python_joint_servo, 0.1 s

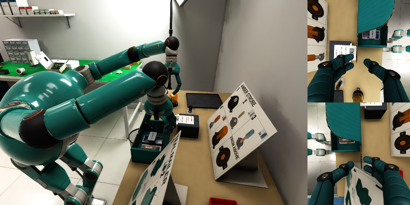R joints 129 60 -73 68 114 -95 40, 609 -150 233, 2 29 -96, 100 2 3, 21, tips 0 -19 145, 12 19 147, -12 19 146. L joints 127 63 -72 70 -66 95 -140, 607 172 230, 3 -29 -96, -100 0 -3, 22, tips 0 20 146, 12 -19 146, -12 -19 146. Torso joints 363. Base. Camera 691 -655 615, -18 86 -48, 98 19 -2
right.servo_j([2.244, 1.051, -1.274, 1.195, 1.990, -1.656, 0.698])
right.gripper.move(0.021)
right.move_thumb(0.000, -0.019, 0.145)
right.move_index(0.012, 0.019, 0.147)
right.move_middle(-0.012, 0.019, 0.146)
left.servo_j([2.224, 1.101, -1.264, 1.226, -1.159, 1.658, -2.440])
left.gripper.move(0.022)
left.move_thumb(0.000, 0.020, 0.146)
left.move_index(0.012, -0.019, 0.146)
left.move_middle(-0.012, -0.019, 0.146)
torso.move(0.363)
base.move(0.000, 0.000, 0.000)

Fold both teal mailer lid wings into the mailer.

right.servo_j([2.251, 1.023, -1.287, 1.148, 1.986, -1.690, 0.700])
right.move_thumb(0.000, -0.020, 0.145)
left.servo_j([2.231, 1.071, -1.276, 1.170, -1.157, 1.695, -2.446])
left.move_index(0.012, -0.020, 0.146)
